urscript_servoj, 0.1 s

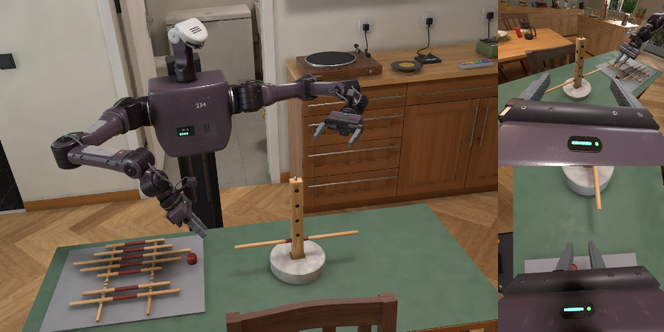R joints 87 41 -85 96 -60 9 -120, 550 -35 902, 16 55 -82, 99 -9 13, 26. L joints 109 120 -93 111 -41 49 -112, 430 428 1080, 70 -68 -23, -69 -72 0, 110. Torso joints 630. Base. Camera 1688 -64 1732, -87 14 -48, 20 98 -7
servoj([1.5206, 0.7146, -1.4791, 1.6684, -1.0485, 0.1617, -2.1022]) # right
rq_move(194) # right
servoj([1.8963, 2.0941, -1.6239, 1.9365, -0.7090, 0.8514, -1.9523]) # left
rq_move(0) # left
set_torso([0.630])
set_base([0.000, 0.000, 0.0000])

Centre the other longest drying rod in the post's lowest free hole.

servoj([1.5138, 0.8780, -1.4755, 1.7418, -1.0905, 0.2292, -2.1663]) # right
set_base([0.000, 0.000, 0.0001])
